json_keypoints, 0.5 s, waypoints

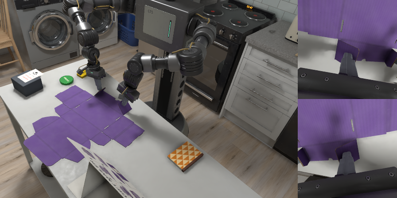R 522 -93 56, 1 25 -97, -1 -97 -25, 0. L 523 96 56, 0 -25 -97, -1 -97 25, 0. Camera 1252 735 918, -63 -42 -65, -61 79 8
{"right": {"points": [521.2, -123.4, 171.7, 521.9, -83.3, 58.2, 521.7, -102.7, 53.1]}, "left": {"points": [522.8, 126.6, 172.4, 523.0, 86.4, 58.9, 523.2, 105.7, 53.8]}}

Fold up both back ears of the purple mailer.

{"right": {"points": [566.3, -148.9, 214.2, 580.2, -126.2, 96.7, 580.1, -146.4, 94.6]}, "left": {"points": [564.5, 151.4, 214.8, 578.1, 128.8, 97.4, 578.4, 148.6, 95.3]}}
